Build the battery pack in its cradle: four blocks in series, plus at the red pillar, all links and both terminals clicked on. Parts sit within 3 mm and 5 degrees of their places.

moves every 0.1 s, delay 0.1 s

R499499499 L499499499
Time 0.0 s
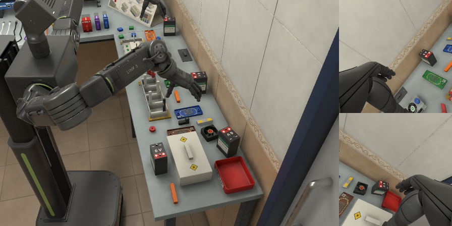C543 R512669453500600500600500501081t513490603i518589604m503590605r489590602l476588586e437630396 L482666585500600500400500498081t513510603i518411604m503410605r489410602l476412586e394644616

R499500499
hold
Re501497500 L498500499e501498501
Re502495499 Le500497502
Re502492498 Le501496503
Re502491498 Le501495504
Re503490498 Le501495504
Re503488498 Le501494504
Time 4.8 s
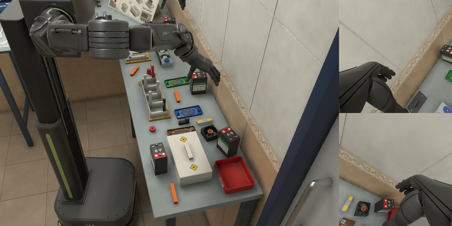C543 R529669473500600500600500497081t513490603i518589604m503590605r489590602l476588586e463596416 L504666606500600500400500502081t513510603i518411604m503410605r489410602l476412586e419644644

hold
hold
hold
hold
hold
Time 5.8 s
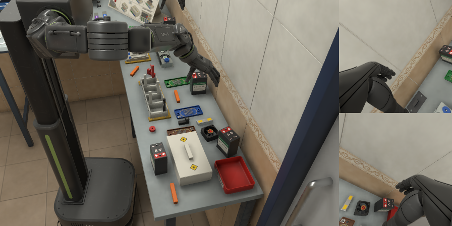C543 R530669473500600500600500497081t513490603i518589604m503590605r489590602l476588586e464596417 L505666606500600500400500502081t513510603i518411604m503410605r489410602l476412586e419644644

hold
Lr500504501
Li501500500m501500500r500524499l501513505
Li502500500r501551481l504539502
Lm502500500r502550460l506553481
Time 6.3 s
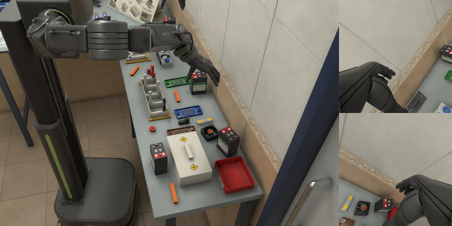C543 R529669473500600500600500497081t513490603i518589604m503590605r489590602l476588586e464596417 L505666606500600500400500502081t513510603i519411604m504410605r489437600l478428591e419644643

Lr503529456l504540462
Lr502508471l503517464
Ll501502482
Lr500500497l500500494
L497502495t500496501i500503501m500504500l500500497
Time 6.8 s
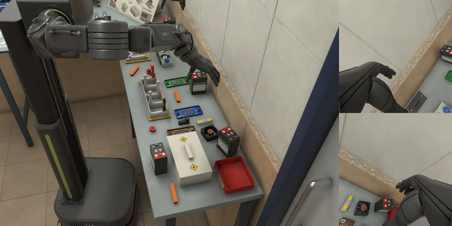C543 R529669473500600500600500497081t513490603i518589604m503590605r489590602l476588586e464596417 L505666606500600500400500502081t513511603i520411604m505410605r492467556l482468552e419644644

L495507487500499500500t500490502i500507502m500505500r500500499e501489503
L493515474500498500500t500499500i500503501m500501500e505476506
L492526461500497500500t500501500m500501500e513482503
L493534450500496500500t500503500e524507495
L497538443500495500500e536534483
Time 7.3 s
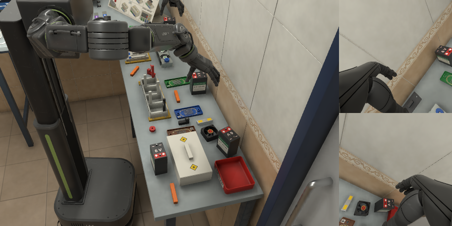C543 R529669473500600500600500497081t513490603i518589604m503590605r489590602l476588586e464596417 L503673596499600500400499499081t513508604i520415606m505414605r492467555l482468550e422640644

L503539438499495500500e546536478
L510539435499495499500e557521476
L517539436500496499500e565505474
L523538440501496499500e568498470
L530536444501496500500e567499463
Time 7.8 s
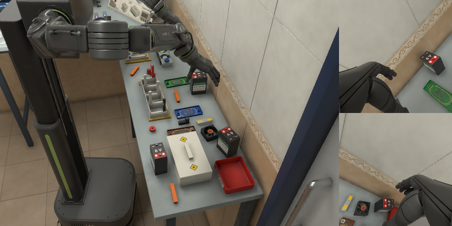C543 R530669473500600500600500497081t513490603i518589604m503590605r489590602l476588586e464596417 L508689572500600500400500492080t513507604i520415605m505414605r492467555l482468550e444649635

L536535447500496500500e563501457
L541533449500496500500e560499452
L545532451e556495449
L545528456500497500500e550493449
L539523464500497499500e538496455
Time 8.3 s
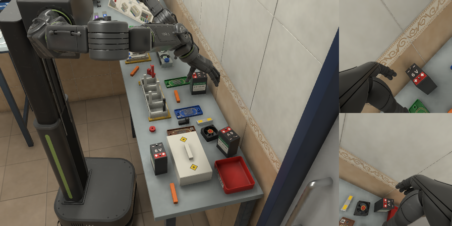C543 R530669473500600500600500497081t513490603i518589604m503590605r489590602l476588586e464596417 L524702552499600500401499487080t513507604i520415605m505414605r492467555l482468550e467648617

L529517474
L517510484
hold
hold
hold
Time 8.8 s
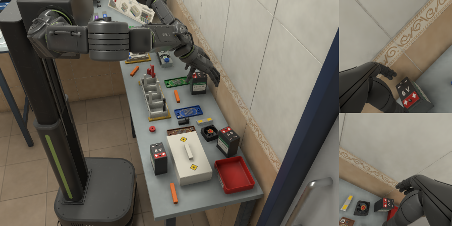C543 R529669473500600500600500497081t513490603i518589604m503590605r489590602l476588586e464596417 L532706545500600500401500485080t513507604i520415605m505414605r492467555l482468550e473648608

hold
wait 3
L498499501
hold
hold
L498499500
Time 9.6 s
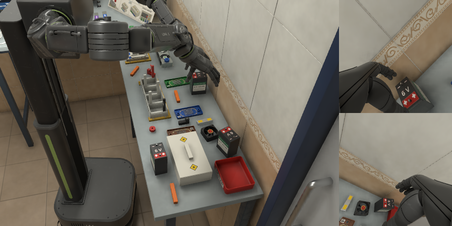C543 R529669473500600500600500497081t513490603i518589604m503590605r489590602l476588586e464596417 L532707545500600500401500485080t513507604i520415605m505414605r492467555l482468550e473648608

hold
hold
L503506501
L507513503
L510525504500500501500
L510532504
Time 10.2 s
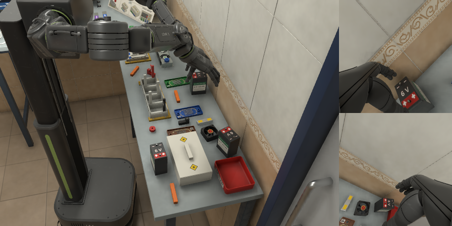C543 R529669473500600500600500497081t513490603i518589604m503590605r489590602l476588586e464596417 L534710545500600500401500485080t513507604i520415605m505414605r492467555l482468550e473650607

L507534503
L503529502
L500519501
hold
hold
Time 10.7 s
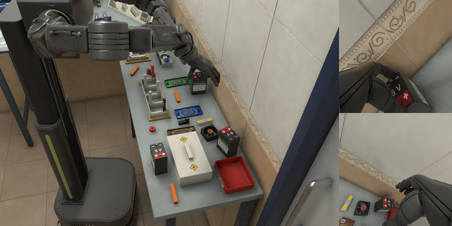C543 R529669473500600500600500497081t513490603i518589604m503590605r489590602l476588586e464596417 L536720546499600500401499485080t513507604i520415605m505414605r492467555l482468550e473654604

L498501500
hold
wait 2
Rr500499500
Ri501500500m501500500r500483501l501493503
Ri502500500r501456489l503469505
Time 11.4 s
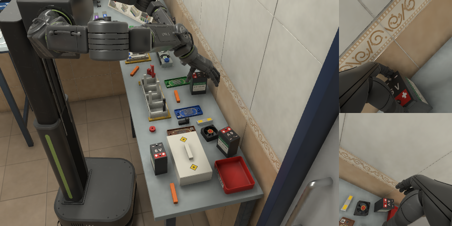C543 R529669473500600500600500497081t513490603i518589604m503590605r489589602l476588586e464596417 L536721546499600500401499485080t513507604i520415605m505414605r492467555l482468550e472655604

Rm502500500r502447464l506449489
Rr502464455l505454464
Rr501487465l504476460
Rl501496475
Rl500500494
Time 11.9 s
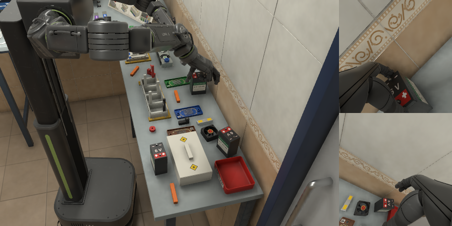C543 R529669473500600500600500497081t513490603i520589604m505590605r491534558l482532555e464596417 L536721546499600500401499485080t513507604i520415605m505414605r492467555l482468550e472655604

R500500500500501500500t500502501i500497501m500497500l500501498 Lt500496500i500502500m500503500
R504506497500505500500t500506502i500495502r500500499e506510502 L499501500t500494500i500507500m500505500
R509514493500511500500t500521504i500487503m500490501r500500497l500500497e510518503 L499503500i500509500m500505500
R518526487500520500500t500504501i500499500m500499500r500500499l500500499e517527508 L499504500t500495500i500504500m500505500
R526535481500528499500t500497499m500500499e522535513 Lt500495500i500497500m500505500
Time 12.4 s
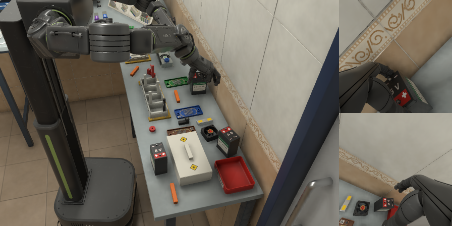C543 R531672472499600500600501491068t513501606i520579607m505583606r491534555l482533550e466600418 L536721546499600500401499485069t513501604i520421605m505419605r492467555l482468550e472655604

R531542478500534499500m500503499r500500501e525538519 Lt500491501i500504501
R533546476500537499500m500501500e527539526 Lt501473499i499516501m500513500r500499498l501499498
R534548476499538499500e527536533 Lt503456492i499526499m500521497r500500497
R534548476499538499500 L499499501t504451488i499527498m499524496
R534547476499538499500 L499495500t504451487i498527497m499525495r500500498l500500498
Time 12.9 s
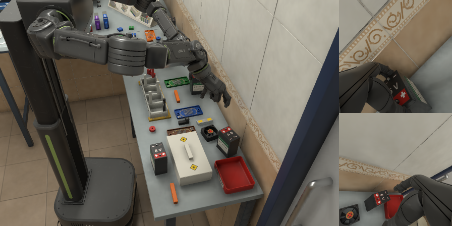C543 R543687464499600501588501452078t513494604i519582606m505586605r491534555l482533550e474612424 L536722546499600500401499485065t513498605i520421606m505421605r492466554l482467549e472655604

R533545476499537499500 L498488500r500500498e503492501
R527538480499531499500 L496473498t503453488i498527498m500524496r500500498l500500498
R520529484500525499500 L492456495t503455489i499525498m500523496r500500498l501500498
R510518490500516499500 L483444488500499499500t502462493i500521499m500519497r500500498e508473507
L474436481t501467495i499518500m500517498r500500498l500500498e514462502
